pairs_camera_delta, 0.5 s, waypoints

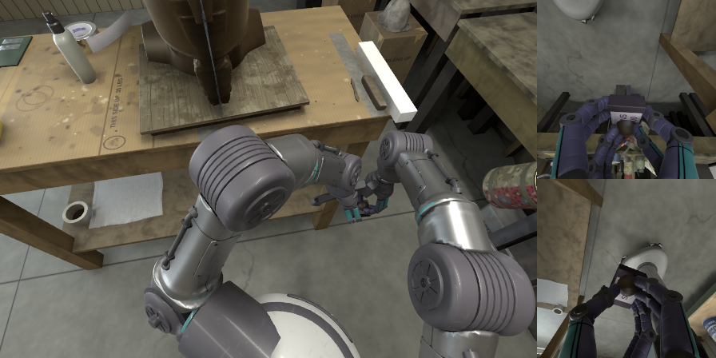R 205 52 583, -9 57 82, 57 70 -43, 12, tips 0 -11 96, 8 12 97, -8 12 97. L 180 63 591, 39 46 80, -8 -85 52, 30, tips 0 21 96, 8 -21 96, -8 -21 97. Camera 523, 0 -53 -85

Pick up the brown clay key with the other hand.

R: position x=+0 y=-3 z=-5 grip=-12 thumb thumb_x=+0 thumb_y=+9 thumb_z=-3 index index_x=+0 index_y=-7 index_z=-2 middle middle_x=+0 middle_y=-8 middle_z=-3 | L: position x=+0 y=+0 z=+0 grip=-15 thumb thumb_x=+0 thumb_y=-12 thumb_z=-4 index index_x=+0 index_y=+9 index_z=-2 middle middle_x=+0 middle_y=+10 middle_z=-3
